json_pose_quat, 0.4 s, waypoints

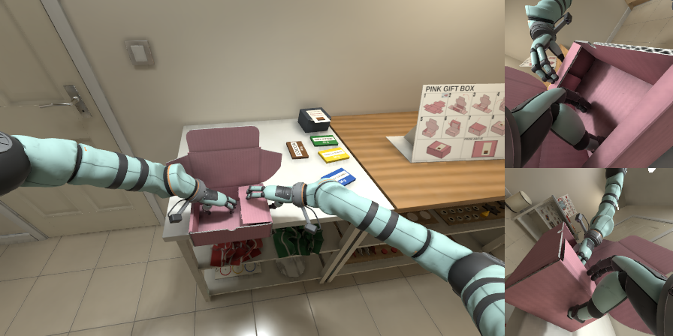R 491 -93 928, 40 39 -83, 23 83 50, 61, tips 13 3 104, 18 77 105, 4 76 105. L 509 30 875, 18 -1 -98, -1 100 -2, 57, tips 10 -7 104, 17 -76 105, 3 -76 105. Base. Head -8 38. Camera 122 -13 1411, 73 -11 -68, -14 -99 1
{"right": {"position": [0.491, -0.093, 0.928], "rotation": [0.169, 0.167, 0.942, 0.237], "gripper": 0.061, "thumb": [0.013, 0.003, 0.104], "index": [0.018, 0.077, 0.105], "middle": [0.004, 0.076, 0.105]}, "left": {"position": [0.509, 0.030, 0.875], "rotation": [0.089, -0.005, 0.996, -0.008], "gripper": 0.057, "thumb": [0.010, -0.007, 0.104], "index": [0.017, -0.076, 0.105], "middle": [0.003, -0.076, 0.105]}, "base": [0.000, 0.000, 0.000], "head": [-0.140, 0.657]}

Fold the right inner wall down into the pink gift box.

{"right": {"position": [0.495, -0.092, 0.922], "rotation": [0.169, 0.179, 0.951, 0.184], "gripper": 0.059, "thumb": [0.013, 0.004, 0.104], "index": [0.018, 0.075, 0.105]}, "left": {"position": [0.509, 0.032, 0.863], "rotation": [0.087, -0.004, 0.996, 0.000], "gripper": 0.062, "thumb": [0.012, -0.002, 0.104], "index": [0.018, -0.077, 0.106]}}
